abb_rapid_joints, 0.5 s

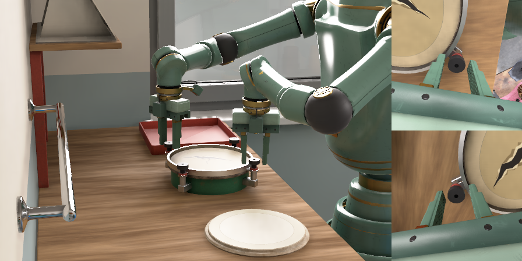R joints 79 16 -73 72 -151 113 164, 577 -92 84, 0 0 -100, -52 86 0, 41. L joints 73 29 -81 117 105 -118 -163, 400 86 83, 1 0 -100, -95 30 -1, 39. Torso joints 255. Base. Camera 877 1514 583, -22 -94 -28, -97 22 0
T_ROB_R: MoveAbsJ [78.8,16.2,-73.4,71.6,-150.7,112.9,163.8], vmax, fine, tool0;
T_ROB_R: g_MoveTo 41.0;
T_ROB_L: MoveAbsJ [73.1,29.5,-80.9,117.5,105.2,-118.4,-163.1], vmax, fine, tool0;
T_ROB_L: g_MoveTo 39.0;
Set_torso [254.7];
Set_base [0.0,0.0,0.0];

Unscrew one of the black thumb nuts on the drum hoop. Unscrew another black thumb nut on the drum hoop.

T_ROB_R: MoveAbsJ [82.6,16.9,-79.9,71.3,-142.8,107.4,130.1], vmax, fine, tool0;
T_ROB_R: g_MoveTo 18.0;
T_ROB_L: MoveAbsJ [76.9,29.6,-85.1,117.2,105.0,-114.1,-126.3], vmax, fine, tool0;
T_ROB_L: g_MoveTo 18.0;
Set_base [0.2,0.0,0.0];
